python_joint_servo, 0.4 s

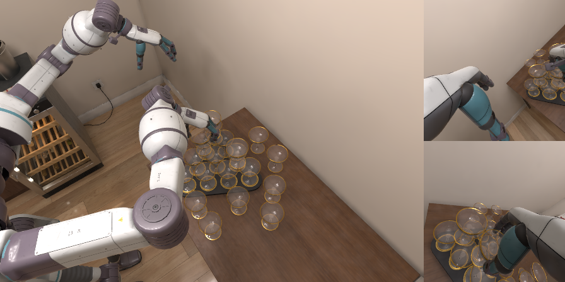R joints 111 9 -96 97 -125 98 -69, 702 155 221, 0 0 -100, 91 -41 1, 78, tips 22 9 153, 30 107 155, 6 106 154. L joints 62 71 -13 118 69 -91 31, 620 445 406, 0 0 -100, -100 0 0, 119, tips 21 13 152, 30 -130 154, 6 -130 154. Torso joints 496. Camera 644 -530 1123, 8 58 -81, 95 -29 -11
right.servo_j([1.940, 0.163, -1.675, 1.689, -2.185, 1.709, -1.209])
right.gripper.move(0.078)
right.move_thumb(0.022, 0.009, 0.153)
right.move_index(0.030, 0.107, 0.155)
right.move_middle(0.006, 0.106, 0.154)
left.servo_j([1.075, 1.246, -0.225, 2.061, 1.213, -1.591, 0.534])
left.gripper.move(0.119)
left.move_thumb(0.021, 0.013, 0.152)
left.move_index(0.030, -0.130, 0.154)
left.move_middle(0.006, -0.130, 0.154)
torso.move(0.496)

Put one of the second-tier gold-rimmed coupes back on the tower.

right.servo_j([1.940, 0.165, -1.677, 1.692, -2.187, 1.704, -1.215])
right.gripper.move(0.080)
right.move_thumb(0.022, 0.007, 0.153)
right.move_index(0.030, 0.108, 0.155)
right.move_middle(0.006, 0.108, 0.154)
